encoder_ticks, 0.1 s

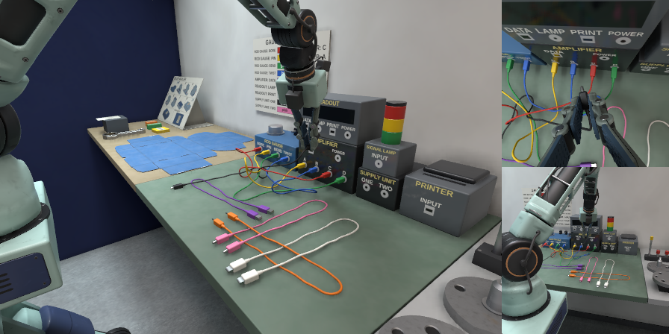R joints 39 40 45 90 -23 39 -12, 667 -32 155, 38 17 -91, 35 -94 -3, 12. Torso joints 304. Base. Camera 131 -537 355, 54 77 -35, 81 -58 -3
2493,2503,2561,3068,1784,2493,1914,12,304,0,0,2048

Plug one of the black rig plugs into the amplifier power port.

2379,2511,2439,3021,1740,2467,2124,0,304,0,0,2048
